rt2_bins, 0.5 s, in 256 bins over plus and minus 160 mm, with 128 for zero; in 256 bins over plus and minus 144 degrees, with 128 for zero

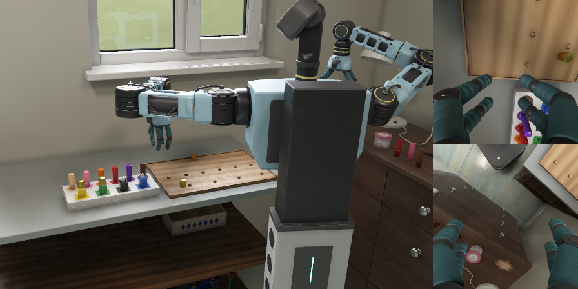R 422 -239 1121, 0 0 -100, 57 82 0, 112, tips 19 -66 131, 19 66 131, -19 66 131, -19 -66 131. L 447 414 908, -2 0 -100, -93 -36 1, 36, tips 19 26 131, 19 -26 131, -19 -26 131, -19 26 131. Base. Camera -1201 407 1552, 92 -12 -36, -11 -99 3

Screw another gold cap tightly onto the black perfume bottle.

0 128 128 128 128 128 128 0 128 128 128 128 128 128 128 128 128 128 128 128 183 54 110 128 128 172 174 128 128 128 128 128 128 128 128 128 128 128 128 128 128 128
